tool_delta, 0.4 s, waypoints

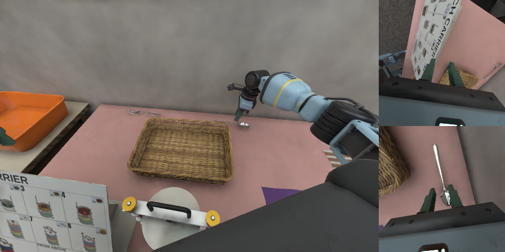R 239 502 556, -15 99 4, 27 0 96, 31. L -376 239 170, 0 100 0, -7 0 100, 32. Base. Head -18 46. Camera 1371, 0 72 70, 100 0 0

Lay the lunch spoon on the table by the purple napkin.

R496503538500507500499 L500500500 B500500500
